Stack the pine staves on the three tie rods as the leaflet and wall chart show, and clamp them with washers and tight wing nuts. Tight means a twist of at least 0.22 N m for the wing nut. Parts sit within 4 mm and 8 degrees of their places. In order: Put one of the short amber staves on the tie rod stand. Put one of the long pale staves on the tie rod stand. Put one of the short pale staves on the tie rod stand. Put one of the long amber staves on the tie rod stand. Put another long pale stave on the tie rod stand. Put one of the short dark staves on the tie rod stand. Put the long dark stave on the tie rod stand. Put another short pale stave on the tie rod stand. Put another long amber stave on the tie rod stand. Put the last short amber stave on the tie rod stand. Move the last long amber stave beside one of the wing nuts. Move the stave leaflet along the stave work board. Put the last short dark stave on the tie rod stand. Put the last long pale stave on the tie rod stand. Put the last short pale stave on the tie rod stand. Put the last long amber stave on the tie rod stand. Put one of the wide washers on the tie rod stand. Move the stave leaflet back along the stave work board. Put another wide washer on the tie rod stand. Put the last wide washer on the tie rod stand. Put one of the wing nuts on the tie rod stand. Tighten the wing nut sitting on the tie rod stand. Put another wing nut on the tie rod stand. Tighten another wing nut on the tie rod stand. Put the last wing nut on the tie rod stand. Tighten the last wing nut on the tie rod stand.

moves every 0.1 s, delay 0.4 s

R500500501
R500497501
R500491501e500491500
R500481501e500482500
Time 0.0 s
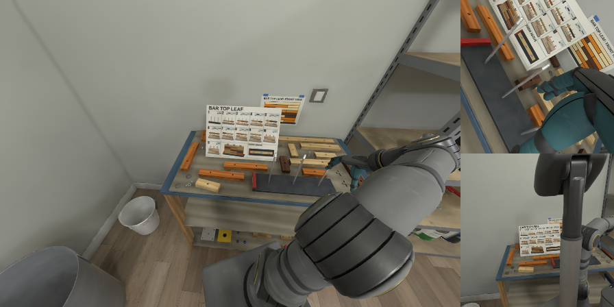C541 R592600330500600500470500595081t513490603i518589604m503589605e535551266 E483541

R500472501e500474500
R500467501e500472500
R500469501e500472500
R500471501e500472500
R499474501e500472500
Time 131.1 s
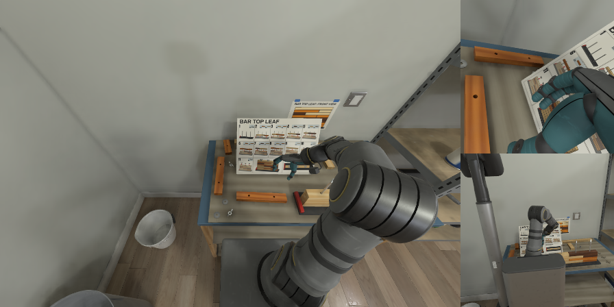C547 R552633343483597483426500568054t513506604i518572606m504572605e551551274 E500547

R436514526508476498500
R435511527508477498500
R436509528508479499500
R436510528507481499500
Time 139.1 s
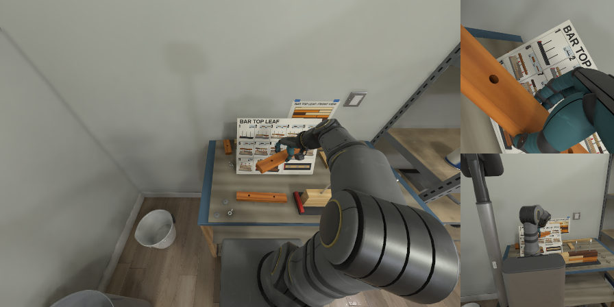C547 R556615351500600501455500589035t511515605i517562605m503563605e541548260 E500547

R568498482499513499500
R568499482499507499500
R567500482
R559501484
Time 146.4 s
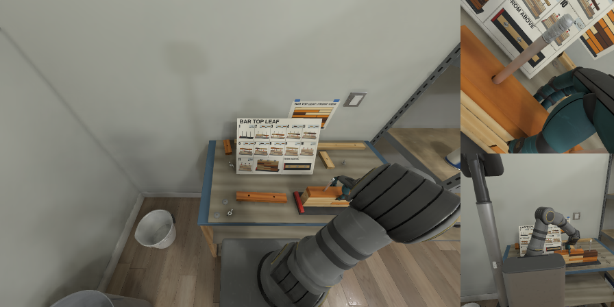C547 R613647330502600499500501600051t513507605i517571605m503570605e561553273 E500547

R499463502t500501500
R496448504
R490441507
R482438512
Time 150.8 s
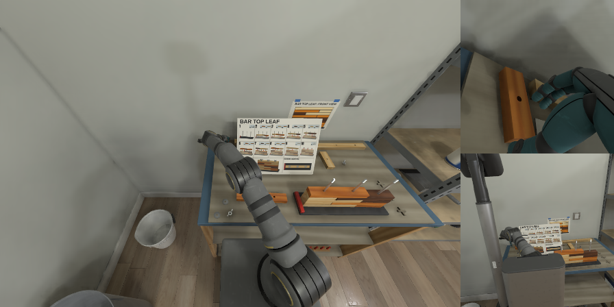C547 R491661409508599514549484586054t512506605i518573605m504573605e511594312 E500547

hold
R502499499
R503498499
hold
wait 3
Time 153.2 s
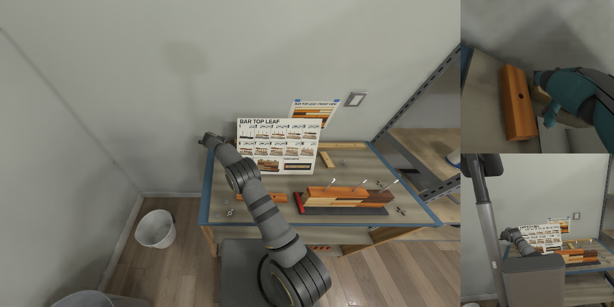C547 R492661409508599514549484586000t533571579i524596600m505534568e511593312 E500547

R502513503
R503522504
R503526503
R502523502
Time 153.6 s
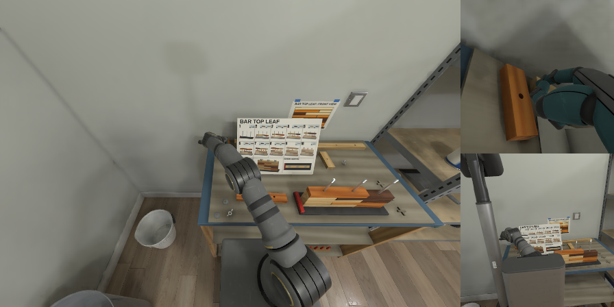C547 R492661409508599514549484586000t528566579i524592602m505533554e511593312 E500547

R501518500
R501511500
hold
hold
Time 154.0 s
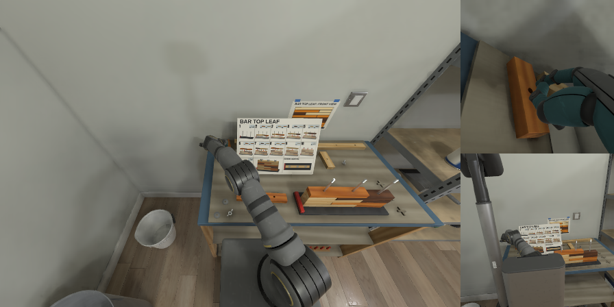C547 R492669410508599514549484586000t527565579i524592602m505533554e511599314 E500547

Ri500499500
hold
hold
R500501497i500498501
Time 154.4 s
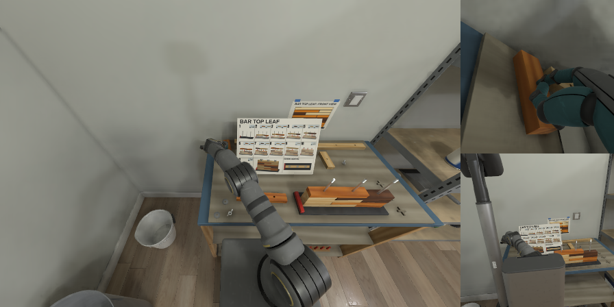C547 R492672410508599514549484586000t527565580i524593602m505533554e510601314 E500547

R498500493
R495500487i500497501
R492500481
R490500475i500495502
R489500470e493476487
R488500467e492476485
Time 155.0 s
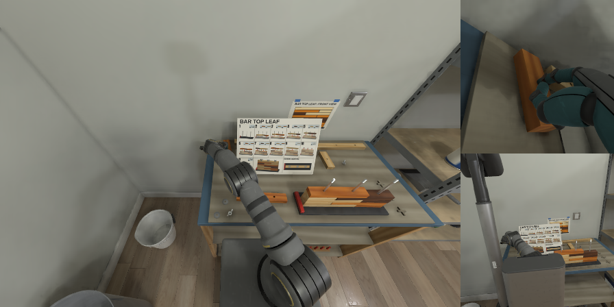C547 R492672409508599514549484586000t527565580i524595601m505533554e510600314 E500547

R487500465i499495502
R488500465i499495502
R488500466
R489501469i499495501
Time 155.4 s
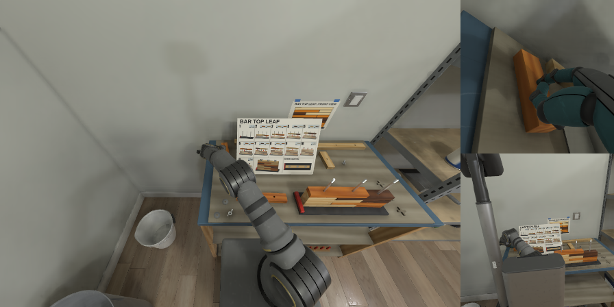C547 R488672399508599515549483586000t527565580i525594601m505533554e507591309 E500547

R491501474
R493501480
R495500486
R498498492i499495502
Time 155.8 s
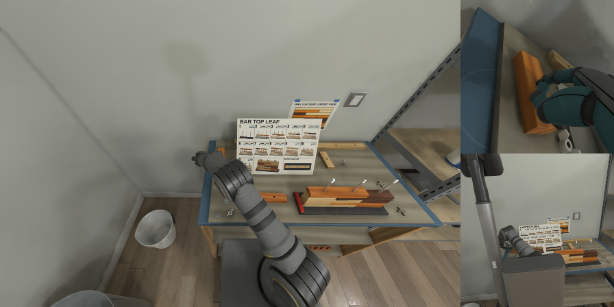C547 R484672390508599515549483586000t527565580i524592602m505533554e504586304 E500547

R499494496
R500488499i499495502
R501481500i500497501
R501476501i501503499
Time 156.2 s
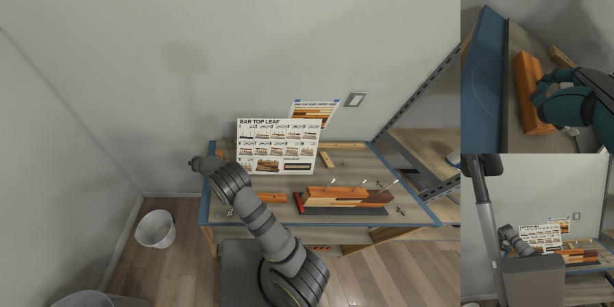C547 R482672383508599515549483586000t527565580i524592602m505533554e502583300 E500547

R501475500i501504499
R501482500i501504499
hold
hold
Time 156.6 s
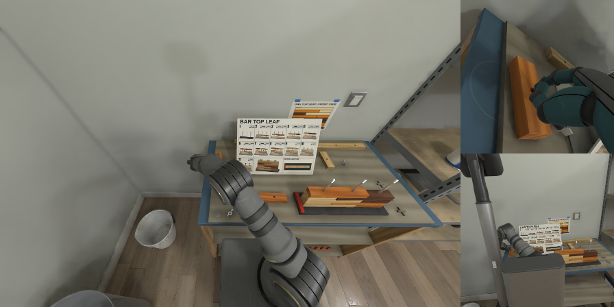C547 R481667382508599514549484586000t527565580i524588603m505533554e503579298 E500547

R501498501
hold
hold
Rt500499502i499500500m500500501
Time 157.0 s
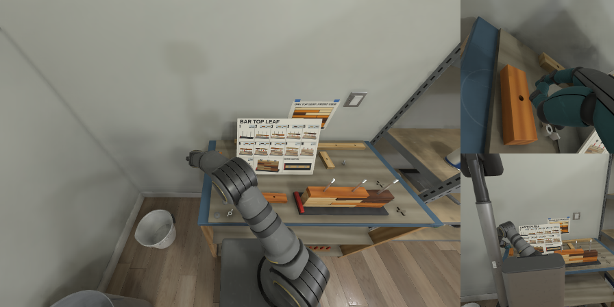C547 R481663382508599514549484586000t527565580i524592602m505533554e504577298 E500547

Rt499488513i498500501m500498510
Rt495463525i496499501m500509534
Rt491440524i495497502m499535548
Rt489441513i495497501m499555539
Rt489455500m499548519
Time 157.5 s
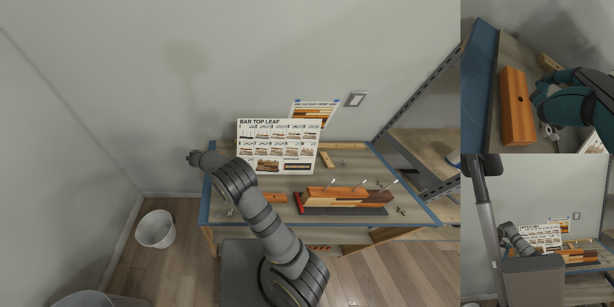C547 R481662382508599514549484586000t527565580i524592602m505533554e504577298 E500547

Rt493476496m499528503
Rt496488497m500511500
hold
Rm500502500
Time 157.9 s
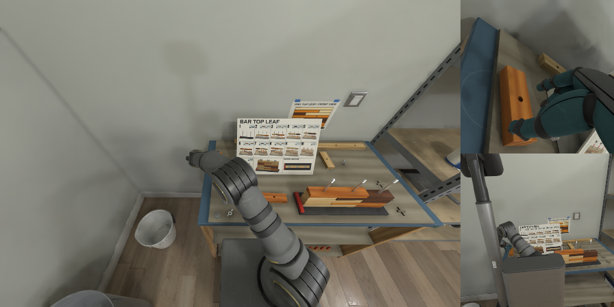C547 R481662382508599514549484586049t520514607i519590604m504560602e504577298 E500547

hold
R500500502500504502500t500505501i500490501m500495499
R498500505500510504500t500511501i500485501m500489499
R497501508501515507500t500512501i500486501m500488500
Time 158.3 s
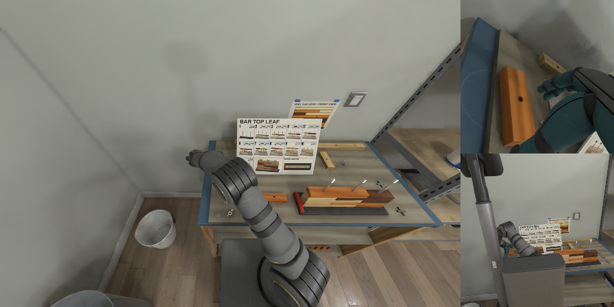C547 R481662382508599514549484586081t513490603i518589604m503589606e504577298 E500547

R498500509501518508500t500512500i500494500m500488500
R501499509502519508500t499505500i500497500m500494500
R504498509502519508500i500499500m500499500
R505498508503519507500t500506500i500495500m500498500
R506497507503520507500t500502500i500499500
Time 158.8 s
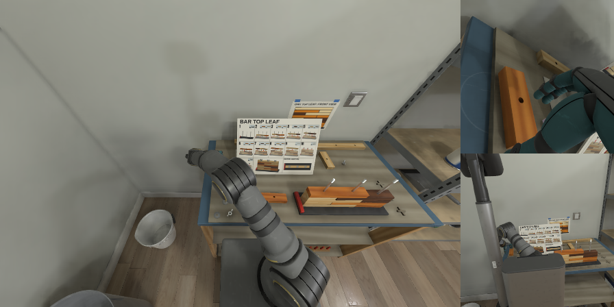C547 R480662384505599514559486580064t513500605i517575605m504579605e504581300 E500547

R507497506504520507500t500505500i500497500
R507497506504520507500t500499500i500502500
R507497506505520507500
R507496505505520506500
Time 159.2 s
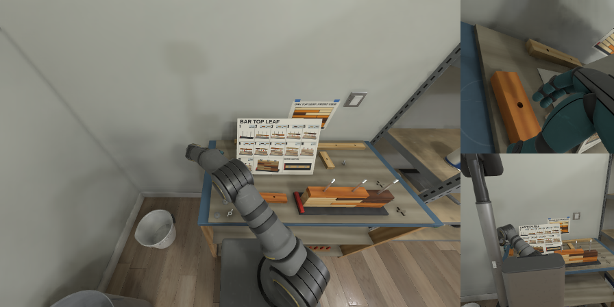C547 R481662386500599515574490566056t512505605i517572605m504575605e503584302 E500547

R508496505505520506500
R509496506505520506500
R509499506505519505500
R508503506505516504500
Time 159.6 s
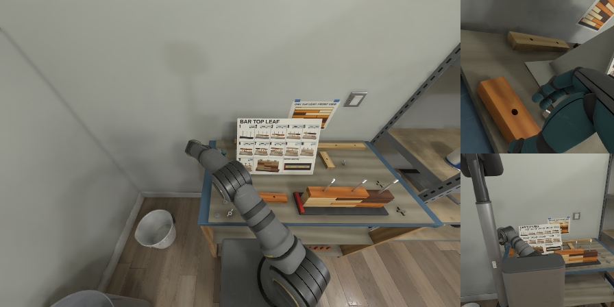C547 R483661389496598521590495544053t513507605i517572605m504573605e503589305 E500547

R506505504504511503500
hold
R502501501501503501500
R501500500500501500500
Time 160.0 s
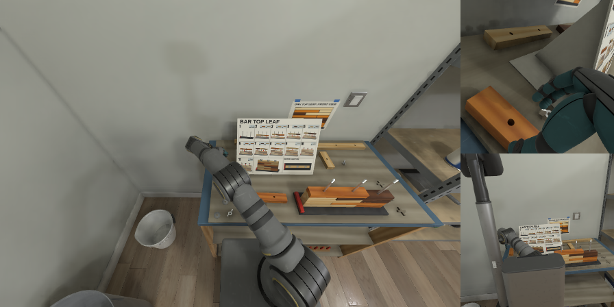C547 R485660391495596527597498525054t513506605i517573605m504573605e503592306 E500547

hold
hold
R500507499500502500500
R499514498500504500500
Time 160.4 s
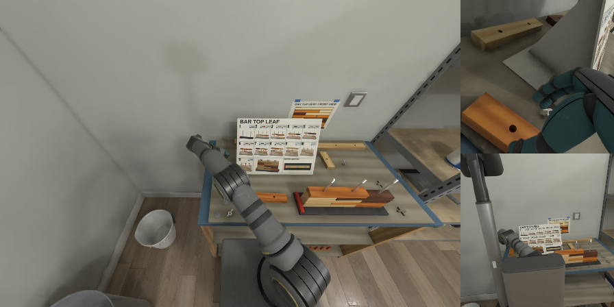C547 R486662392495595531599500515054t513506605i517573605m504573605e503595307 E500547

R498521498500504500500
R499523499500503500500
R500522500
R501519500
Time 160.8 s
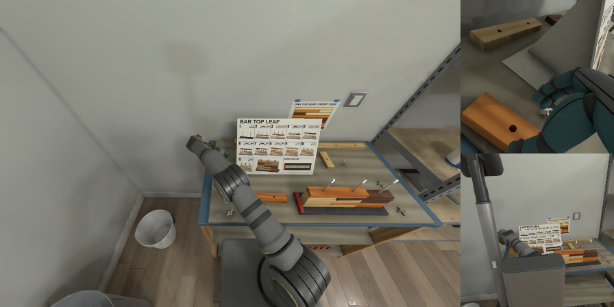C547 R486663392496595531599500514054t513506605i517573605m504573605e502597308 E500547

R501512500
hold
hold
hold
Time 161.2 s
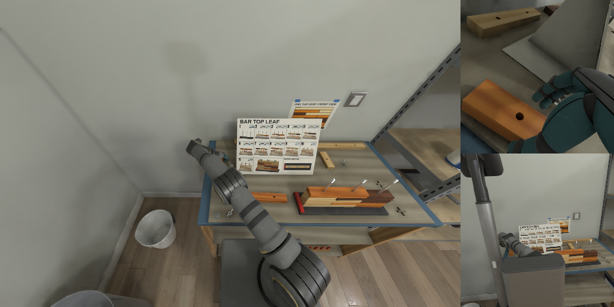C547 R485670391497595531599500510054t513506605i517573605m504572605e502604309 E500547

Rt500502500i500497500m500497500
Rt500508500i500491500m500492500
Rt500512500i500488500m500488500
Rt500511500i500488500m500488500
Rt500510500i500489500m500488500
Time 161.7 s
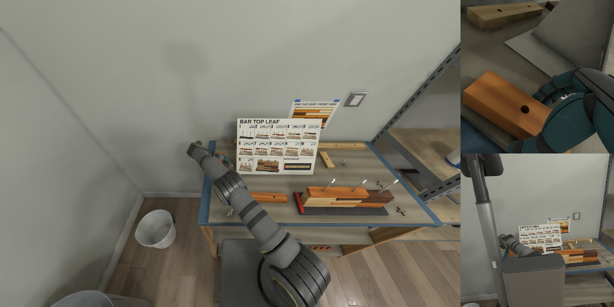C547 R485673391497595531599500510053t513507605i517572605m504572605e502605309 E500547

Rt500504499i500498499m500500499
Rt501514497i500495498m500500498
Rt502523495i500490497m500497498
R501499500t502522494i500487497m500494498
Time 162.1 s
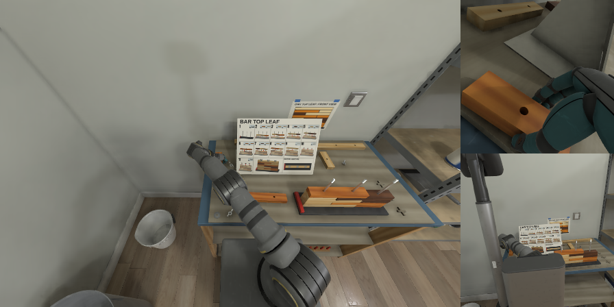C547 R485672391497595531599500510036t513513605i518562606m504561606e502604309 E500547

R501496500t502522494i499484496m500491498
R501492500t502521495
R501486500
R501480500
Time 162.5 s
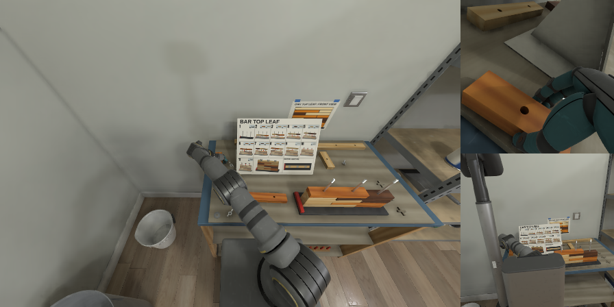C547 R485673391497595531599500510035t513516604i518563605m503564605e502604309 E500547

R501477500
R501477500
R501483500
hold
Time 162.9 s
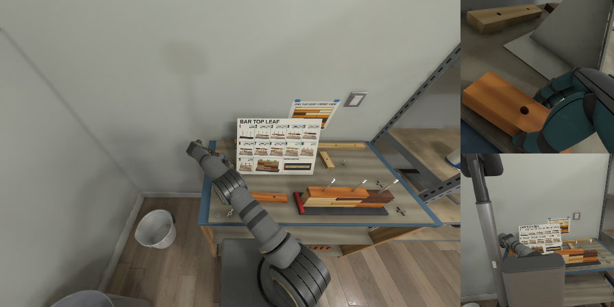C547 R485669391497595531599500510035t513515604i517562605m503563605e502602309 E500547

hold
hold
R503487498500497500500
R505473494500494500500
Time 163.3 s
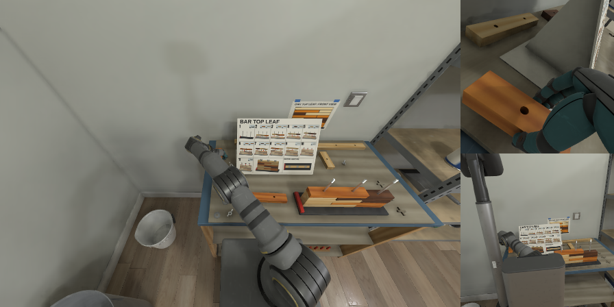C547 R485663391497595531599500510035t513515604i517562605m503562605e502599308 E500547

R511458486500488500500t501522494i500485497
R519452477500484500500e520427470
R528451471500480500500
R535453469500479500500
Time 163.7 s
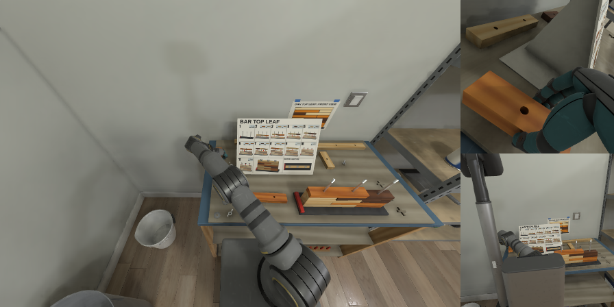C547 R486660391496595531599500513035t513515604i517562605m503562605e503594307 E500547

R542457472499478500500
R548459476499479500500
R552461480499482499500
R553462484500486499500
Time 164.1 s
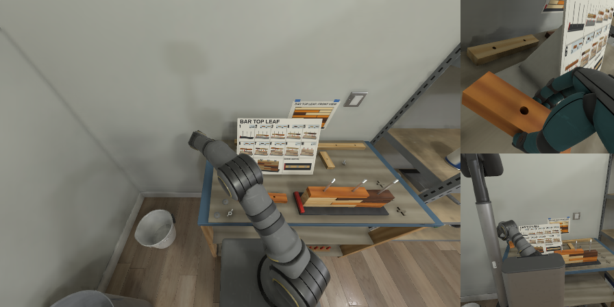C547 R491646384491595530595500530035t513515604i517562605m503563605e508576299 E500547

R547467487
R539474490499496500500
R525484494499499500500
R513492497
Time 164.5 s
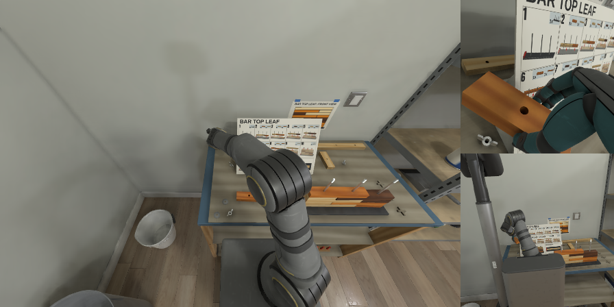C547 R506632376484595527586499552035t512515604i517562605m503563605e522557285 E500547

hold
hold
hold
hold
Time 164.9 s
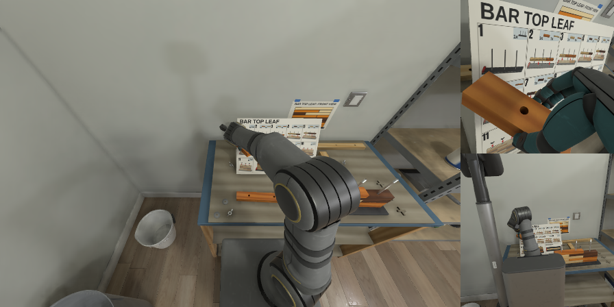C547 R518624373483595526583499556035t512515604i517562605m503563605e532551276 E500547

hold
R500500501
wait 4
B500494500
B500484500
B500471500
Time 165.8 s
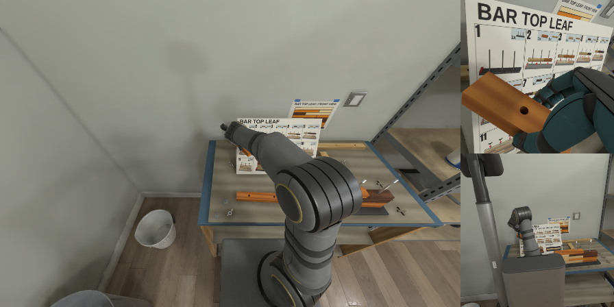C547 R518624373483595526583499556035t512515604i517562605m503563605e532551276 E500547

B500459500
B500449499
B500441499
B500435500
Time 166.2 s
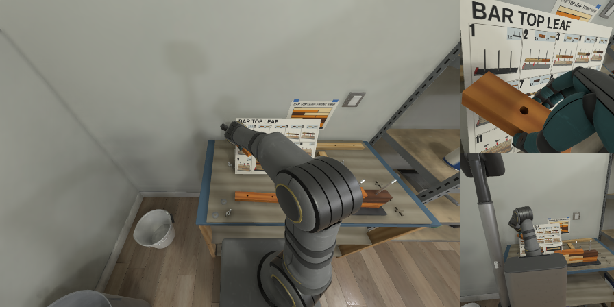C547 R519624373483595526583499556035t512515604i517562605m503563605e531551276 E500547

B500431500
B500429500
B500430499
B500434499
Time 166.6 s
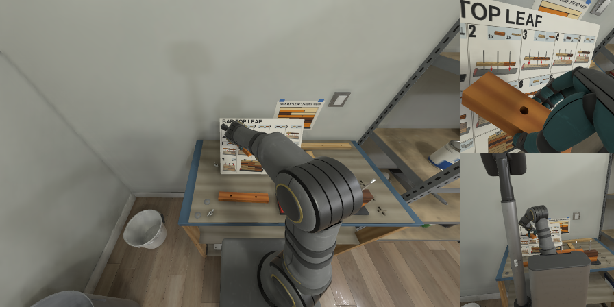C547 R519624373483595526583499556035t512515604i517562605m503563605e532551276 E500547

B500439499
B500447500
B500456500
B500467500
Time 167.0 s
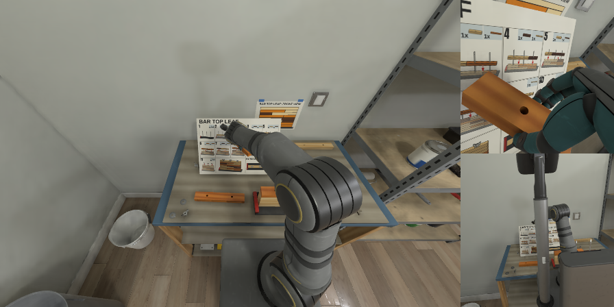C547 R518624373483595526583500556035t512515604i517562605m503563605e528551276 E500547

B500479500
hold
hold
Rt500522495
